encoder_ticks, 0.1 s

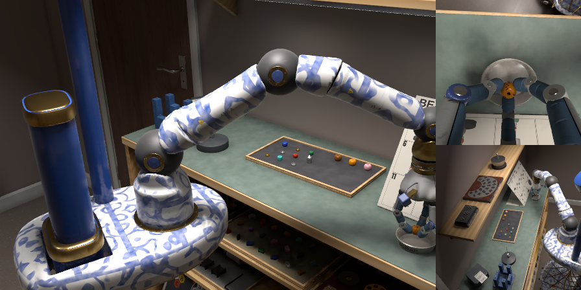R joints 32 50 -8 66 7 65 -120, 531 -350 49, 0 0 -100, 18 98 0, 16, tips 0 -16 146, 14 8 146, -14 8 146. Torso joints 553. Base. Camera -231 -987 694, 37 83 -42, 90 -43 -5
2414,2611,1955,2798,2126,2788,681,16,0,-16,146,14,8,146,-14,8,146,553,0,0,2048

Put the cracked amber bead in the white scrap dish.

2412,2622,1956,2794,2126,2781,684,1,0,-9,143,3,2,141,-3,2,141,553,0,0,2048
